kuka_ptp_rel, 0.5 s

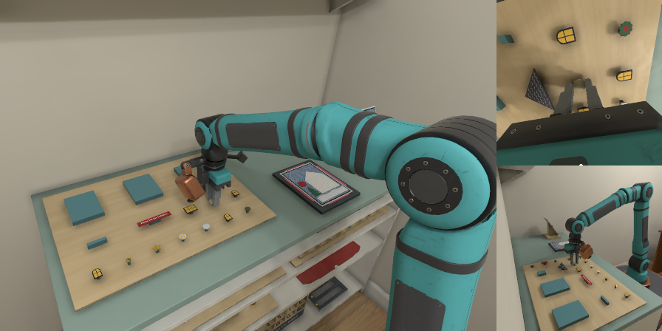R joints 20 8 106 0 66 -88, 675 -221 814, 0 0 -100, -93 38 0, 23. Camera 247 365 1417, 40 -73 -55, -85 -52 8

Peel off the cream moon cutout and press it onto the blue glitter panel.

PTP_REL {A1 4.05, A2 -1.04, A3 -1.70, A4 0.01, A5 2.74, A6 -4.05}
GRIP(20.5)
